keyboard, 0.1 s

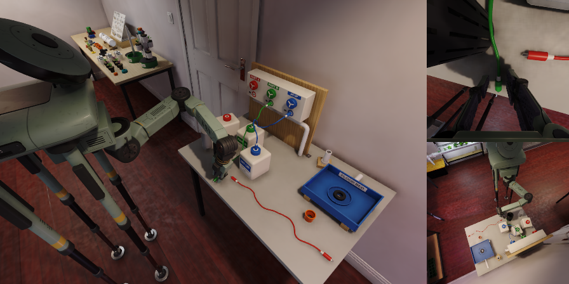R -32 834 666, -19 97 15, 68 24 -69, 35. Base. Camera 864, -4 67 74, 100 7 0

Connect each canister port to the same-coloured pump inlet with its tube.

> f1
